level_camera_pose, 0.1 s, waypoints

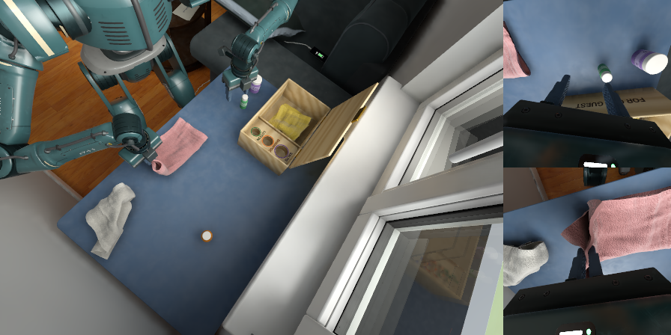R -210 755 272, 1 100 -1, 60 0 80, 7. L 67 716 533, 0 100 0, 84 -1 54, 62. Base. Camera 1576, 16 93 33, 99 -17 0
R448689318501600499560500580007 L517679383500600500584499554062 B500500500

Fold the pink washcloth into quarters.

R453683326499600496560504580006 L517679383500600500585500553062
